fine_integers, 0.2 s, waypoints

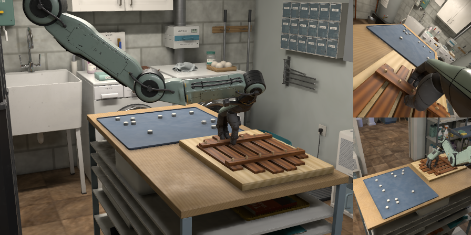R 694 -55 54, 4 2 -100, -10 99 1, 36, tips 19 29 149, 31 83 150, 8 84 150, -13 52 67. Base. Camera 27 -1492 568, 30 92 -27, 95 -31 0
69374,-5462,5444,-1612,31008,248,3566,1920,2884,14851,3089,8345,15007,786,8376,15018,-1343,5159,6749,0,0,0

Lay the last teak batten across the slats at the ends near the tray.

69379,-5472,5408,-1614,31010,268,3818,1924,2613,14854,3084,8360,15000,782,8403,15015,-1338,5077,6803,1,0,-1
